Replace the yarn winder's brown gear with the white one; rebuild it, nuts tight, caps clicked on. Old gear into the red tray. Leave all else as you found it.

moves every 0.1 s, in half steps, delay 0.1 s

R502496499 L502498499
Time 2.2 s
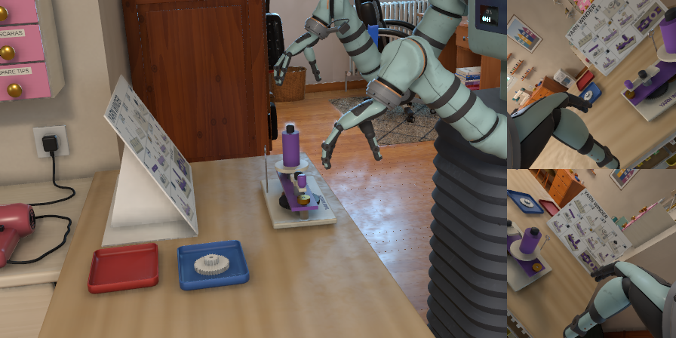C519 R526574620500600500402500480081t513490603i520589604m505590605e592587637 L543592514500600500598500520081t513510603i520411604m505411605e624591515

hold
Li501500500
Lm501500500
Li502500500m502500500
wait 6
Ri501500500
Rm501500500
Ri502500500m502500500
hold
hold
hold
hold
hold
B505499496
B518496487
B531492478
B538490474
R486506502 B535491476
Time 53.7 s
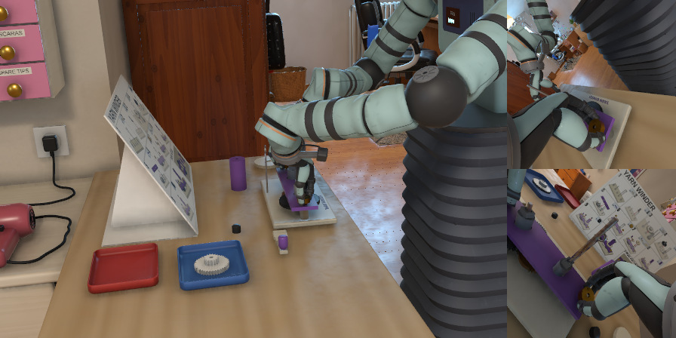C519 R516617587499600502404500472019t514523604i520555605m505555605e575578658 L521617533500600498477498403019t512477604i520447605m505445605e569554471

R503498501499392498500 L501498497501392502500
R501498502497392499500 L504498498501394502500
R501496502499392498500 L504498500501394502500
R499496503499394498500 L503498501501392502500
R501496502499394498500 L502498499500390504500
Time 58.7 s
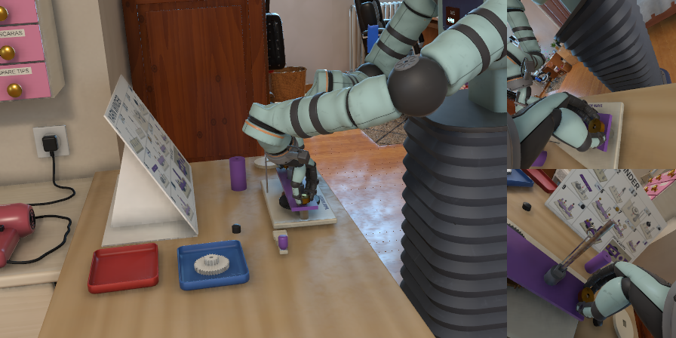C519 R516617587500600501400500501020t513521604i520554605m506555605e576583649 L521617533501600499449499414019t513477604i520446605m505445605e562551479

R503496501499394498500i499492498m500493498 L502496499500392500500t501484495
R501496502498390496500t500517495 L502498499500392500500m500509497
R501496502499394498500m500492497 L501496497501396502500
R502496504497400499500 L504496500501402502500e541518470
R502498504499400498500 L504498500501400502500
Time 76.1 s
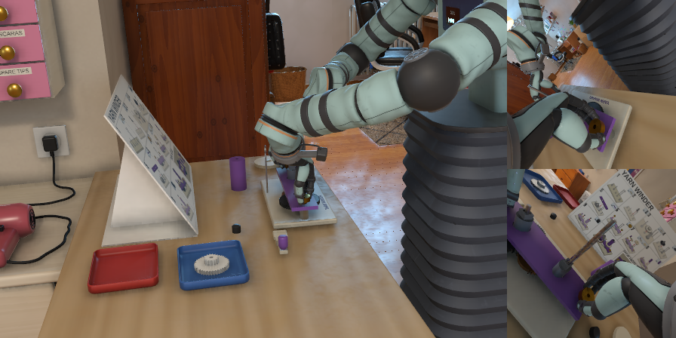C519 R516617587500600501404500473018t514523604i520554605m505555605e565568663 L521617533500600499476499403020t512478604i520446605m506445605e566547470

R503498501498402496500m500492497 L502498499501402502500t503484496i499507498
R503498501498410496500i498491497 L504498500503412501500t503484495i499508497m500508497e520490471
R503496501497414499500e446416492 L507498501503418501500e544548482
R499496503499414498500 L504498500501414502500e557586496
R499496503500412500500 L504496498499408503500
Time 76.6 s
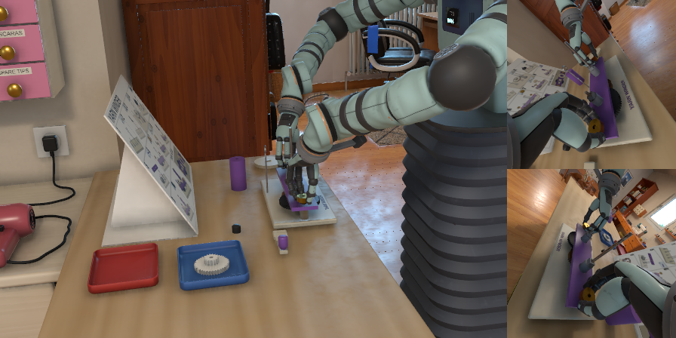C519 R516617587500600501463501407018t512524604i520554605m505555605e553545670 L521617533501600500561499421019t511477604i520447604m505445605e575547459

R501496502500404500500 L503496501499402503500
R501496502499396498500 L501496502498396501500
R502496499499394498500 L501496502498394501500
R502496499499398498500 L503498501496396502500
R502496499499412498500 L502498499496412502500
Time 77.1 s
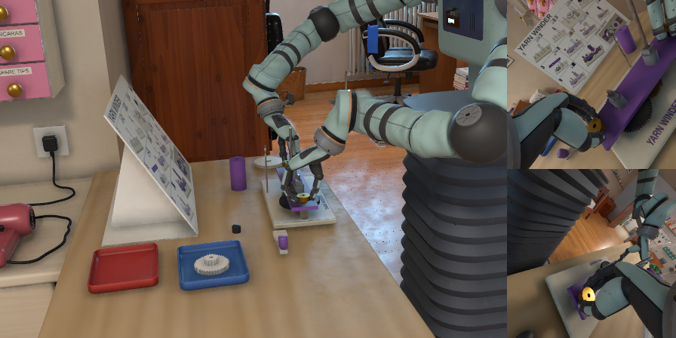C519 R516617587499600500552501414018t513524604i520554605m506556605e546546657 L521616533501600501600499503019t513476604i520445605m505445605e584570470

R502494499502434499500 L503496501496436502500t501485496i499509498m499509497
R504494498503464501500 L504494500496466502500
R504494498 L504494500
R502492499 L503494501497498499500t500487496i499507498m500507497
Lt500490498i499506499m501506498
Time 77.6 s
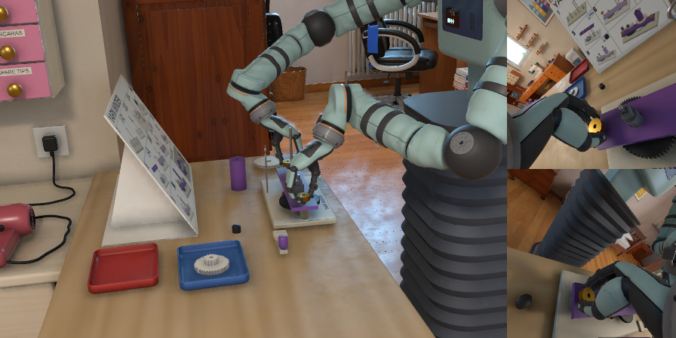C519 R516616587500600500586500450018t513524604i520554605m506556605e542546645 L521616533500600501587500550019t513477604i521446605m504446605e588581486

hold
Lm500506498
Lt500489497
hold
hold
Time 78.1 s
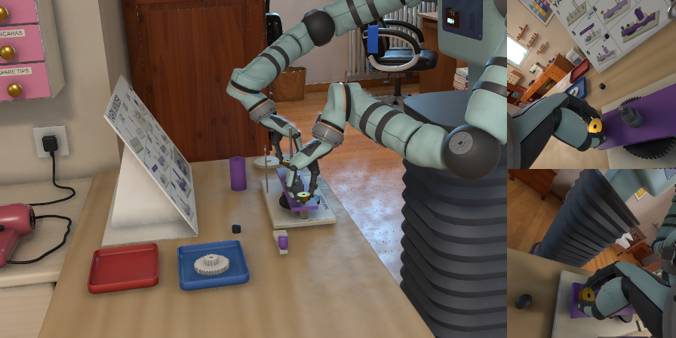C519 R516616587500600500586500450018t513524604i520554605m506556605e541546644 L521616533500600500586500550019t513478604i521446606m505445605e588581487

hold
R504496500
hold
hold
R504492500 L504494498
R504478500 L504480498
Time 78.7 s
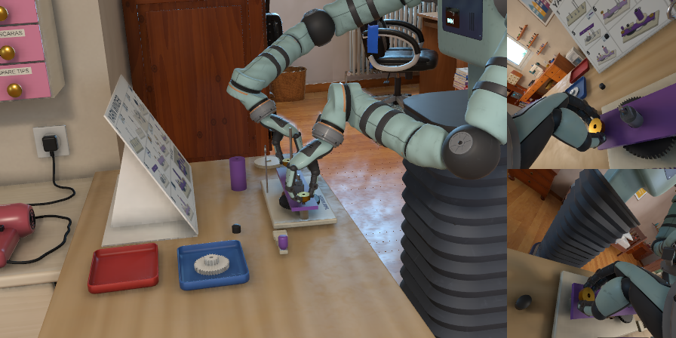C519 R516616587500600500586500450018t513524604i520554605m506556605e542546645 L521616533500600500586500550019t513478604i521446606m505445605e588581487

R503468501 L504464498
R508472512500506500500e498480521 L507464492500508500500e497490484
R513484529500516500500 L511476482500518500500
R518500553499530498500 L521496464500528500500
R524516577499542498500 L529518449500538500500
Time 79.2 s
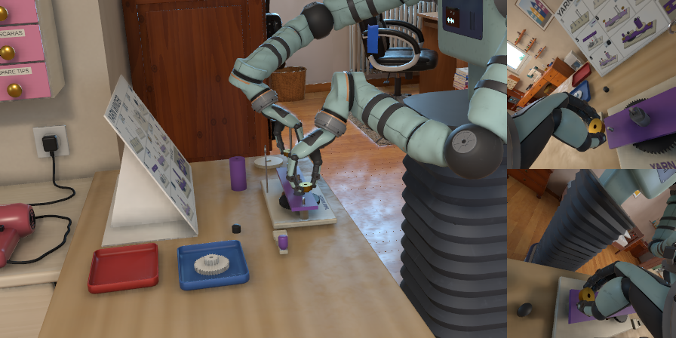C519 R517610590499600500583501445018t513524604i520554605m506555605e542542651 L522609531500600500590500544019t512478604i521446606m505445605e588580483

R530532585500548500500 L533538443500546500500t501487497i498506498m500507497
R530544579500548500500 L532554446500550500500t501485496i498507497m500508497
R520550557500540500500 L522558461502544499500t502484495i498508497m500509496
R511552533500530500500 L512554477502534499500
R504544514500518500500 L504544489503520501500e505488487
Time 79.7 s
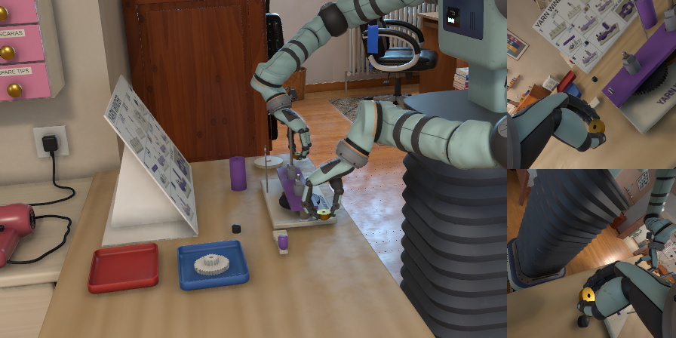C519 R524620610500600500554500416018t513524604i520554605m506555605e556545673 L530621518500600499600500505019t512478604i520447605m505446605e597569460

R502532504 L501530497
R502514499 L502514499500500500500
Lt501486496i499506498m499507497
Lt501489497i499505498m500506498
Li499505499
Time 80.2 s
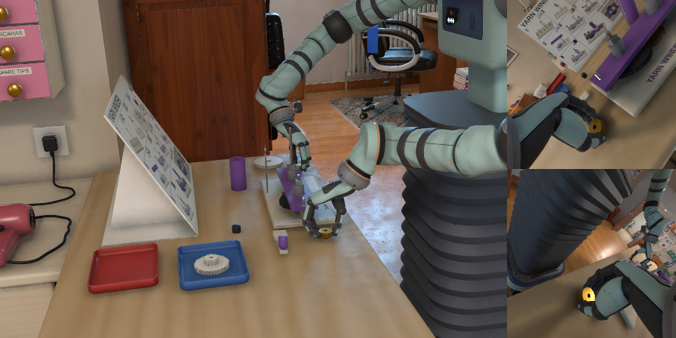C519 R524628612500600500547500412018t513524604i520554605m506555605e558550673 L530629517500600500600500497019t512478604i520447605m505446605e598568458

Rt501512497i499494499m499493498 Lt500492498i500504499m500504498
R502498499t500504499i500498499m500498499 L500498500t500497500i500501500m500502500
Rt500499500i500501500m500501500 Lt500501500i500499500m499500500
Rt500499500i500501500 Lm500499500
R502498499t500498500i500502500m500502500 Lt500501500i500498500m500498500
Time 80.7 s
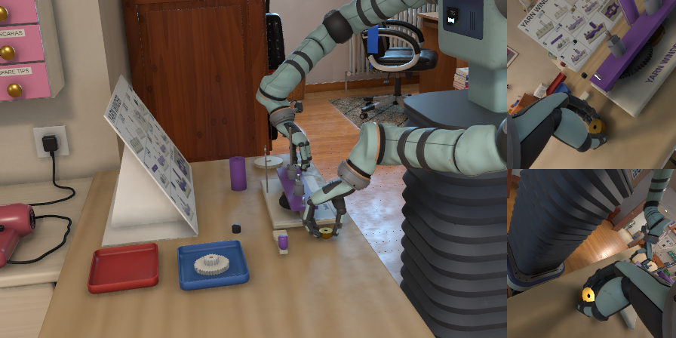C519 R524628612500600500547500412020t513523604i520555605m505556605e558550673 L530629517500600500600500497021t512479605i520446605m505445605e598568458

Rt500498500i500502500m500502500 L502500499t500502500i500497500m500497500
R503494501t500494500i500507500m500506500 L502496499t500505500i500493500m500494500
R503480501500506500500t500489500i500512500m500511500e498484510 L503476501t501511500i500488500m500489500
R500464500500516500500t500487500i500514500m500513500e500472520 L502454504t501515500i500484500m500484500
R498452501500536500500 L498434514500498500500t500517500i500482500m500482500
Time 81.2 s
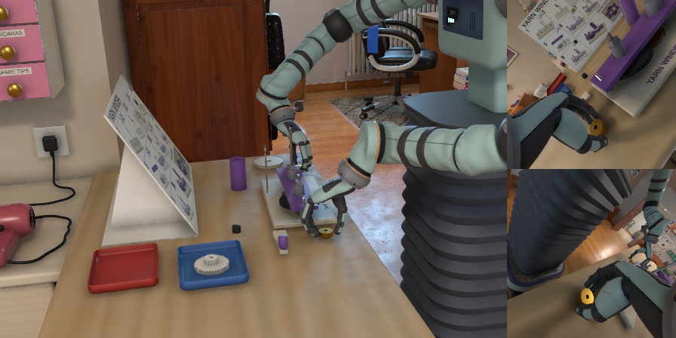C519 R524627612500600500545500411032t512517604i520561605m505562605e558548674 L530627517500600500600500497033t512484604i520439605m505439605e598568458

R497448503500554500500 L493422532500494500500t500518500i500481500m500481500
R494446507498564501500 L487424554500494500500t500514499m500485500e453502532
R490444511498568501500i500501500 L482432576500494500500i500492499e439510554
R484446514497568499500 L477448594500494500500e433520579
R479450516499566498500 L473468605500494500500e435524598
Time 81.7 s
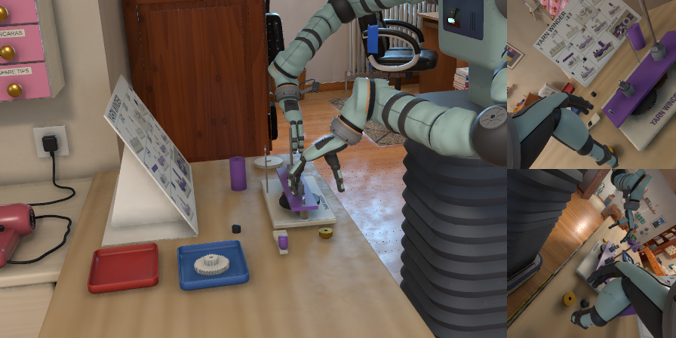C519 R522613613499600501496501400052t512507604i520571605m505572605e563536685 L527608529500600500600500501079t513507604i520415605m505415605e588567464

R477452517500566500500 L473488605500494500500i500499500e444522603
R475454518500568500500 L477506599500494500500e457516599
R472456520500568500500 L483524578e472512579
R467460524500568500500 L488536556501496502500e486508555
R465466525499568503500 L494538531
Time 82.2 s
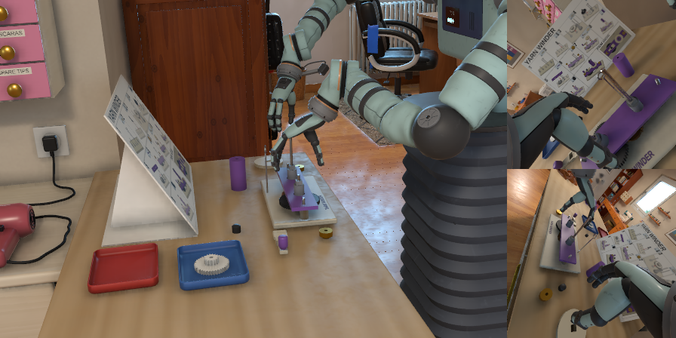C519 R515601619501600500437501423052t512507604i520572605m505572605e568525690 L520607556501600500600499507081t513508604i520413605m505413605e575573490

R463470526501568502500 L499534512501498502500
R463480524500562500500 L500520500
R466490522500554500500
R477500517501544502500 L503498497
R487508510501532502500
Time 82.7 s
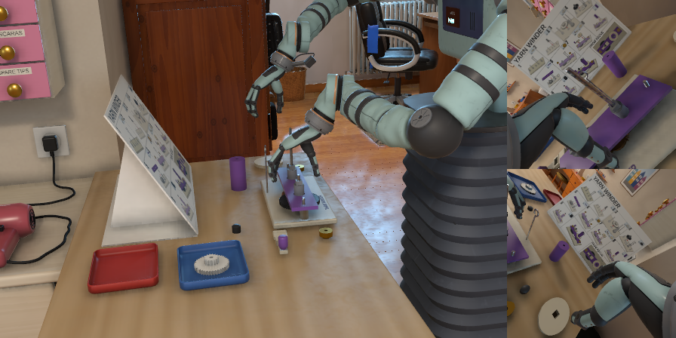C519 R504595626500600499404500472052t512507604i520572605m505572605e568527690 L518615560500600500600500509081t513508604i520414605m505413605e575574494

R495506504503516501500
hold
hold
R504498498500500500500
hold
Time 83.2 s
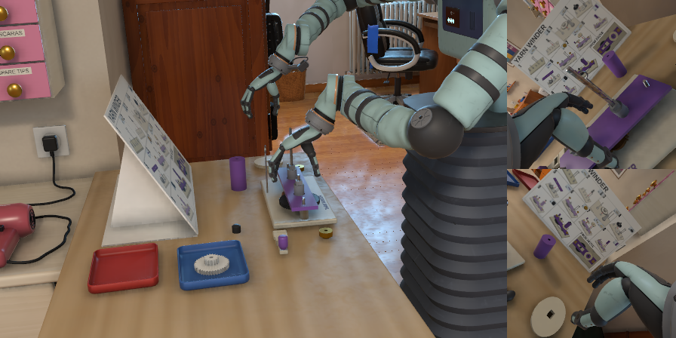C519 R503596628500600500401500486052t512507604i520572605m505572605e567530689 L519615560500600500600500509081t513508604i520414605m505413605e575574494

R502496499
L501498497
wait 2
L501510497t500494501i500504500m500502500
L501522497t500489501i500510500m500508500
L502524499t500486501i500513500m500512500
L502518499t500488500i500512500m500512500
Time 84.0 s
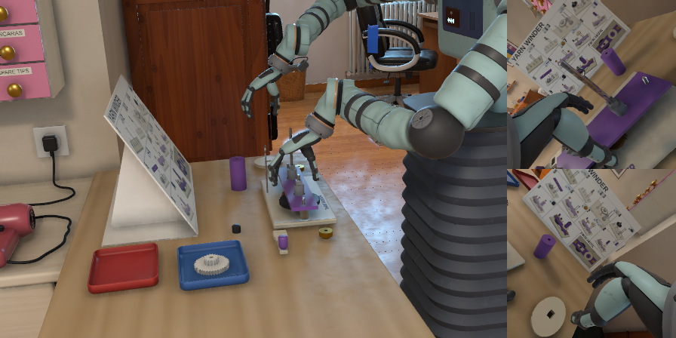C519 R502596628500600500401500486052t512507604i520572605m505572605e567529689 L518618560500600500600500509074t513504604i520418605m505416605e575574494

L502510499t500489500i500513500m500512500
Lt500489500i500511500m500512500
Lt500498500i500501500m500501500
Lt501487499i499504500m500501499
Lt501476496i499509499m500506498
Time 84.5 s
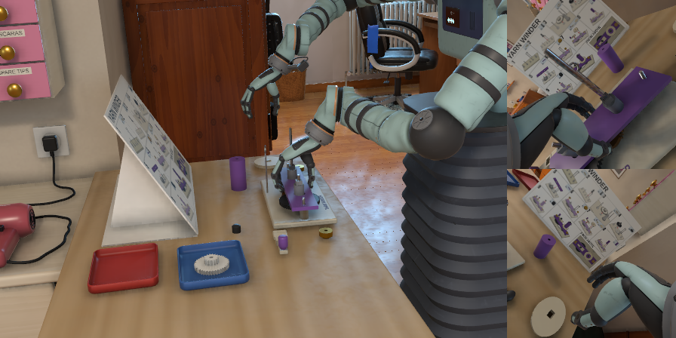C519 R502596628500600500401500486052t512507604i520572605m505572605e567529689 L518621560500600500600500509051t513493605i520430605m505429606e576575495

Lt502470494i499514499m500511498
hold
Lt502472494i499517498m500514497
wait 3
L503482497
L503468497
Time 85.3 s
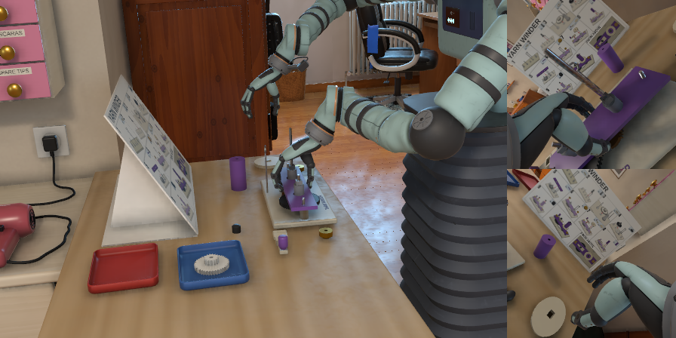C519 R502596628500600500401500486052t512507604i520572605m505572605e567529689 L518620560500600500600500509048t513490605i521430605m506429605e576575495

L502462499e491492500
L502458499e489490501
L502444499e490490502
R502496495 L502432499e489490505
R507490481 L502426499e486492508
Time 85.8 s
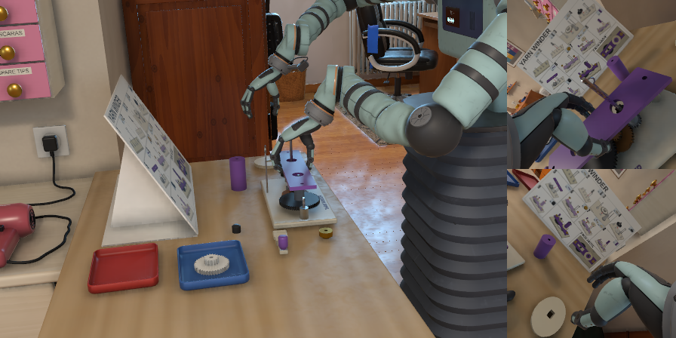C519 R502596628500600500401500486052t512507604i520572605m505572605e567529689 L518608560500600500600500509048t513490605i521430605m506429605e574573494

R510484465 L502424499e485492511
R514476443 L502424499e485490516
R517470426 L501428497e486488517
R520470418 L504442494e490492511
R520472414 L504456485t503471494i498516498e495494502
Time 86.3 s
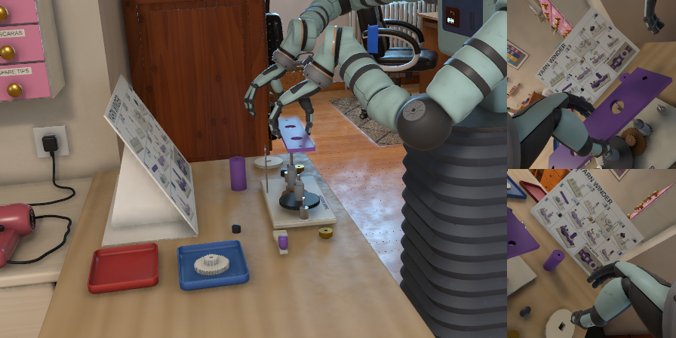C519 R505591614500600500401500486052t512507604i520572605m505572605e562531684 L518589560500600500600500509048t513490605i521430605m506429605e571571497

R519474412 L506472460e505500478
R517476413 L510486431e518502448
R518480410 L514500410e529502425
R520484409 L516510400e541500413
R518490410 L516520396e551496410
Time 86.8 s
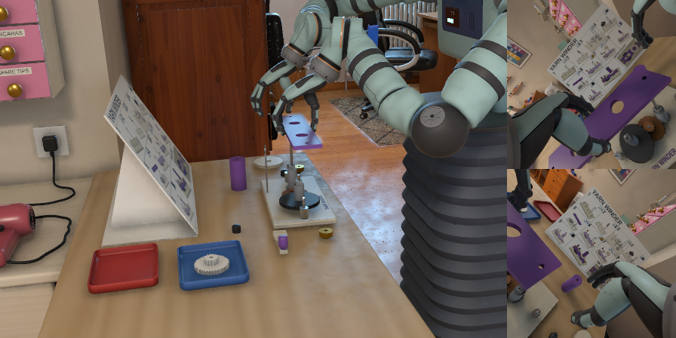C519 R510586590500600500401500486052t512507604i520572605m505572605e549536669 L520585543500600500600500508048t513490605i520430605m506429605e574571487

R519496412 L514524397500498500500e558490412
R520504414 L513526399
R518512415 L514530401
R518524419 L515534403
R520536423 L515536403
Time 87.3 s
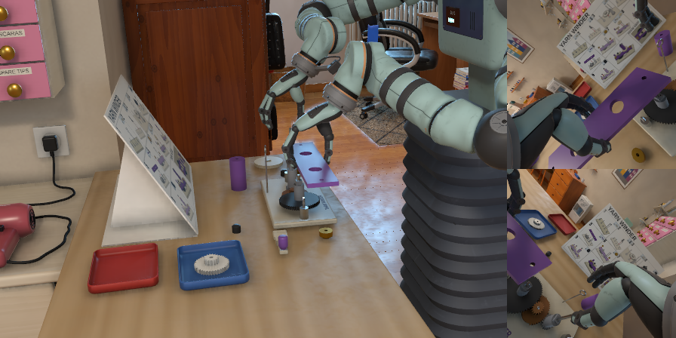C519 R514588565500600500401500486052t512507604i520572605m505572605e540541646 L524593515500600501600500509048t513490605i520430605m506429605e592569463

R519546432 L514540406
R518556443 L513544408
R514558458 L514548410
R512554473 L514554415
R509544485e510518478 L512562422
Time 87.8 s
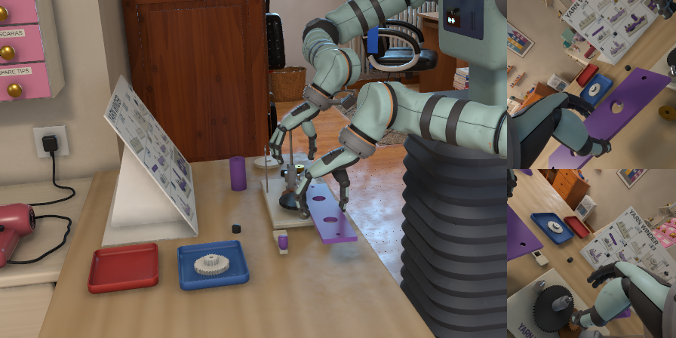C519 R518602549500600501401500486052t512507604i520572605m505572605e541550628 L527607488500600501600500509048t513490605i520430605m506429605e611562449

R506530493 L510568431498500501500
R504514498 L507570453
R503502501 L505566473
L504552489
L502534499
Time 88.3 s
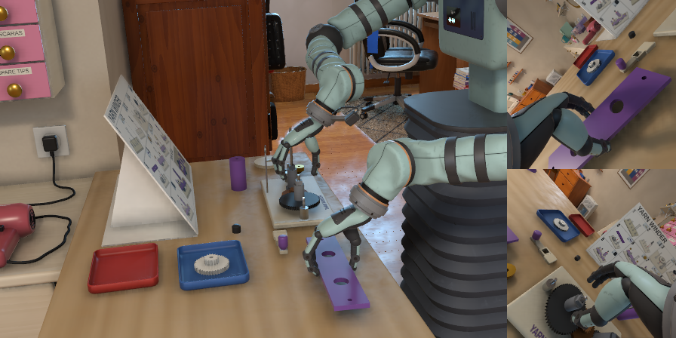C519 R519608547500600500401500486052t512507604i520572605m505572605e543553624 L529626474500600500600500509048t513490605i520430605m506429605e619563448

L502514504
hold
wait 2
Lt504471493m499513498
hold
R500498504
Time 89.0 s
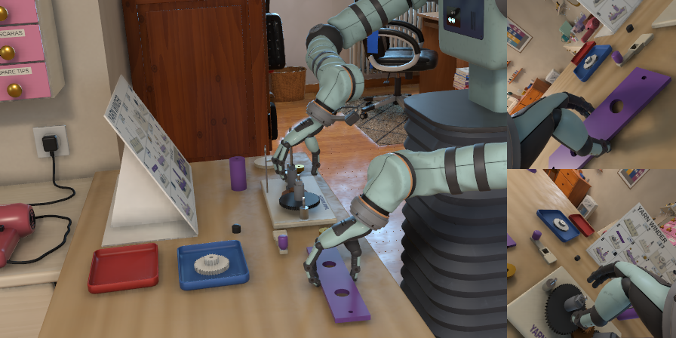C519 R519608547500600500401500486052t512507604i520572605m505572605e543553624 L529629474500600500600500509048t513490605i520430605m506430605e619565449

hold
hold
hold
R503514503t500504500i500497500m500497500
R504530505t500506500i500495500m500495500
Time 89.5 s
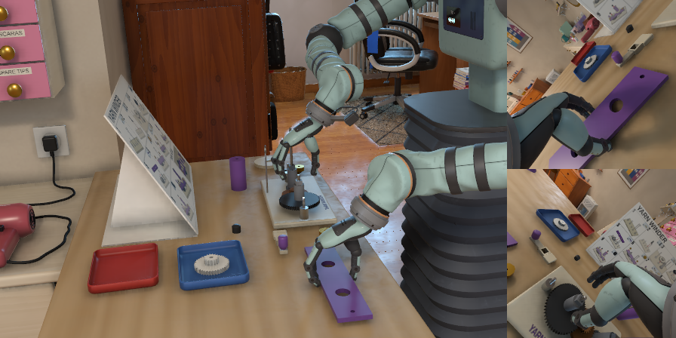C519 R519609547500600500401500486052t512507604i520572605m505572605e543553625 L529629474500600500600500509048t514490605i520430605m505430605e619565450

R504534505 Lt501471494
R503530503t500505500i500495500m500495500
R501518502t500504500i500495500m500495500
Rt500504500i500495500m500495500
Rt500504500i500495500m500495500
